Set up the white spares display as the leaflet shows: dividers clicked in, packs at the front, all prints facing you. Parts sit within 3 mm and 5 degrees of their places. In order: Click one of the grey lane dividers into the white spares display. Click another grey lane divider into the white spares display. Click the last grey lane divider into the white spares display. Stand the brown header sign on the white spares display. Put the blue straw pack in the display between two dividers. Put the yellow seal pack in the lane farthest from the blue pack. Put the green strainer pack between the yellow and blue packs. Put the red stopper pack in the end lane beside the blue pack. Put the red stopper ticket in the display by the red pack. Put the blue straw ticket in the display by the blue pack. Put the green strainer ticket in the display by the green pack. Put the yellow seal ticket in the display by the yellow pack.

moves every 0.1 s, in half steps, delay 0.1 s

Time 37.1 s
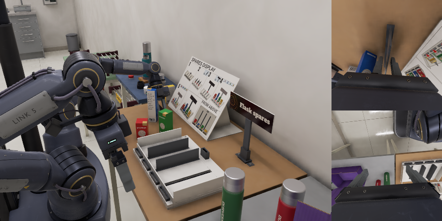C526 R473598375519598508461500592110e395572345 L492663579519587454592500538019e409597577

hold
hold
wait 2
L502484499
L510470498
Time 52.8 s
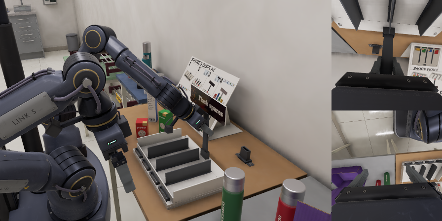C526 R474599374519598508461500592110e395572345 L537637484563573526461500592029e442552498

L498510501
L497510504
L497510504
L498508501
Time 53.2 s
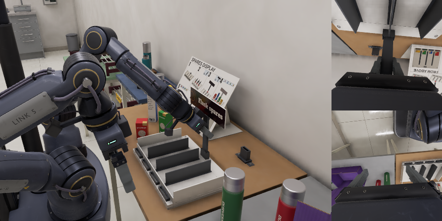C526 R474599374519598508461500592110e395572345 L537640484563573526461500592029e443552497

L498508501
L498506501
L498506501
L498504501
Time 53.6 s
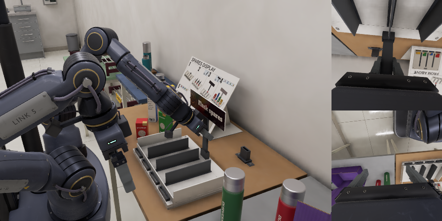C526 R474599374519598508461500592110e395572345 L537642484563573526461500592029e444553497

hold
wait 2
L498500501500500500515
hold
hold
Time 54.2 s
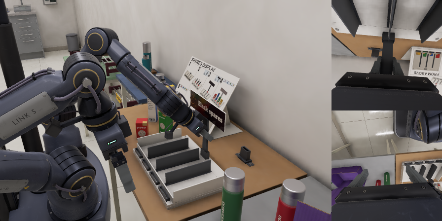C526 R474599374519598508461500592110e395572345 L537643484563573527461500592029e444553496

hold
hold
hold
hold
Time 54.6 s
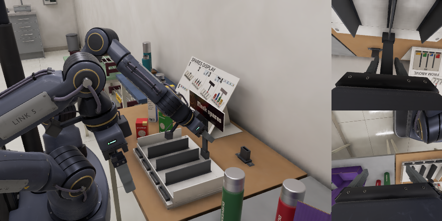C526 R474599374519598508461500592110e395572345 L537643484563573526461500592044e444553496

L488488499
L477474493
L463456487
L451446485
